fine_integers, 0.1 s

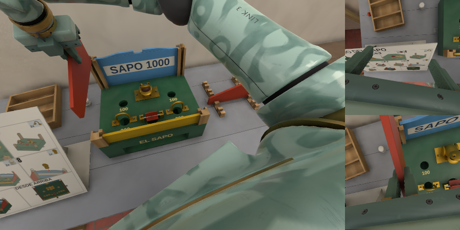R 577 -14 329, 38 -14 -91, -34 -94 0, 9. L 484 221 432, 44 -2 -90, -54 -80 -25, 110. Base. Head -34 54. Camera 105 -41 569, 48 -33 -81, -57 -82 0
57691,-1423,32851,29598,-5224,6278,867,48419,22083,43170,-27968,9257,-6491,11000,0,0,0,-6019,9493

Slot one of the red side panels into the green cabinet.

57836,-1464,32295,29595,-5228,6281,49,48413,22069,43175,-27967,9258,-6493,11000,2,-3,-1,-6007,9493
